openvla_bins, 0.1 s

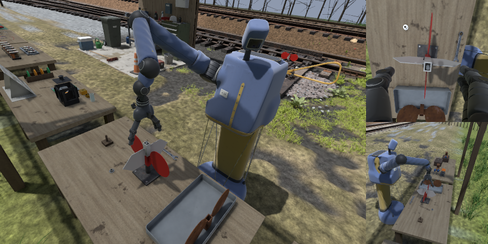R -201 63 1013, -5 83 56, 67 -39 63, 152, tips 0 -90 177, 15 89 178, -15 88 179. Base. Camera 945, 6 -82 -56

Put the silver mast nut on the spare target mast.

115 128 128 129 110 116 224 128 128 128 128 127 128 128 128 128 128 128 128
